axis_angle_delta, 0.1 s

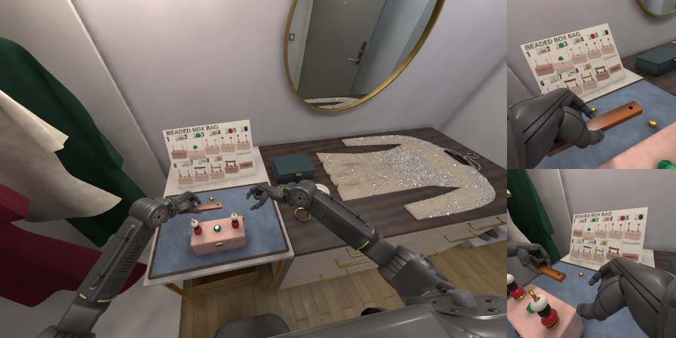R 483 -66 1016, -13 72 -68, 98 18 0, 22, tips 13 15 105, 13 63 105, 5 37 62, -8 34 55, -18 32 50. L 515 126 984, 0 -47 -88, -100 1 0, 10, tips 13 -22 104, 13 -53 105, 6 -37 56, -8 -35 50, -18 -34 45. Base. Camera 134 -14 1538, 70 -12 -71, -17 -98 0

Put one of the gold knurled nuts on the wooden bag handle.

right position: 1.9 0.5 -6.5; rotation: -0.94 -0.10 -0.31 1.7; gripper: 2.2; thumb: 0.0 0.0 0.0; index: 0.0 0.0 0.0; middle: 0.0 0.0 -0.1; ring: 0.0 0.0 0.0; little: 0.0 0.0 0.0
left position: -3.6 -2.9 5.1; rotation: -0.06 0.15 0.99 0.9; gripper: 0.0; thumb: 0.1 -1.1 -0.3; index: 0.1 1.1 -0.3; middle: 0.0 0.0 -0.1; ring: 0.0 -0.1 -0.2; little: 0.0 0.0 -0.2
base: 0.0 0.0 0.0
